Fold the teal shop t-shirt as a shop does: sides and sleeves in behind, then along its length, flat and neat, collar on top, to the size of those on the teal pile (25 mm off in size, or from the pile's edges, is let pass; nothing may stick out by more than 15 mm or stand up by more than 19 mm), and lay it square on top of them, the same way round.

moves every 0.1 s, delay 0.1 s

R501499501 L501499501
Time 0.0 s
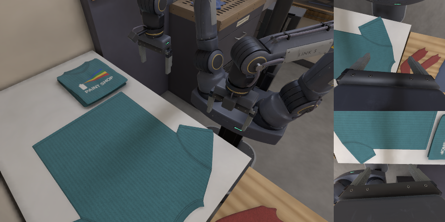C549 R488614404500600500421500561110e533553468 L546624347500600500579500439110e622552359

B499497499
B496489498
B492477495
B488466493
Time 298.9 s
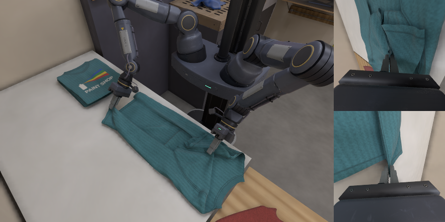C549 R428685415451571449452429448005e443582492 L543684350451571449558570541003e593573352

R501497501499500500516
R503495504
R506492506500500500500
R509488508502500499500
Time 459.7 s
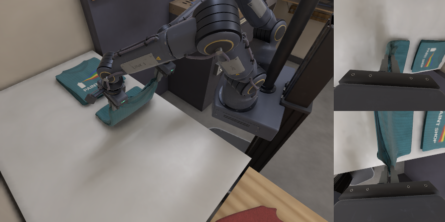C549 R488643422479596520431471566006e560556451 L446642378480596519430472566007e525549350

R499478505497500497500 L499478505497500497500
R500478505497500497500 L499477505497500497500
R500477505497500497500 L500477506497500497500
R501476505497500496500 L500476506497500497500
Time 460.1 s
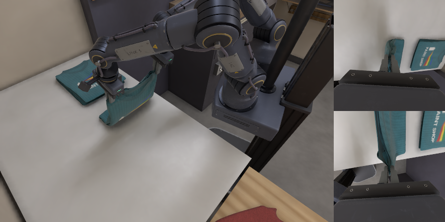C549 R487634424483597516430477567006e561555455 L445633380484597516429478567007e525547352

R501478505497500496500 L501477505496500497500
R502478504497500497500 L501478504496500497500
R502478504497500497500 L501478505497500497500
R503479504497500497500 L502479505498500497500
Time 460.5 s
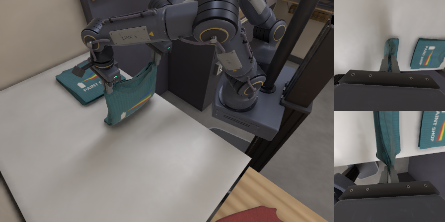C549 R487624426488599512429484568006e561554458 L444624382488599510428484568007e524546355

R503480503497500497500 L502480504497500497500
R503480503497500497500 L503480503497500497500
R503481503498500497500 L503480503498500497500
R504482504498500498500 L503481503498500498500
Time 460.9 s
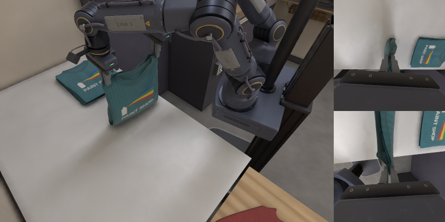C549 R487615427493600507428490569006e561553461 L445616384493600507428490568007e523546358

R504482503498500498500 L503482504498500498500
R504482503498500498500 L503483504498500498500
R504484502498500498500 L503484503498500498500
R504486503498500498500 L503485502498500498500
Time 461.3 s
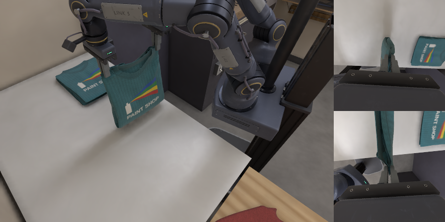C549 R488608428496600504428494569006e561553461 L445608385496600504427494569007e522545360

R504486503498500498500 L504485503498500498500
R503487502 L504487503498500498500
R504489502499500498500 L503488502498500499497
R504491502499500498500 L502490501499500499500
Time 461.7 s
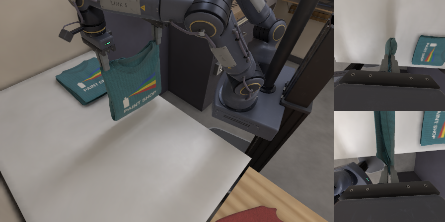C549 R489602429498600501428498569006e560553462 L446602386499600501427499569007e521545361

R502494502 L502493501499500499500
R502497501
hold
hold
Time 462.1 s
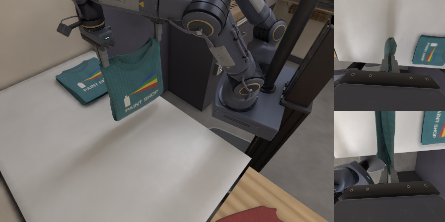C549 R489600429500600501428500569006e560554462 L446600387500600500427500569006e521546362

hold
hold
hold
hold
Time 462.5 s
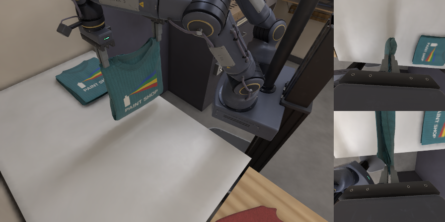C549 R489600429500600501428500569006e560554462 L446600387500600500427500569006e521546362

hold
hold
hold
hold
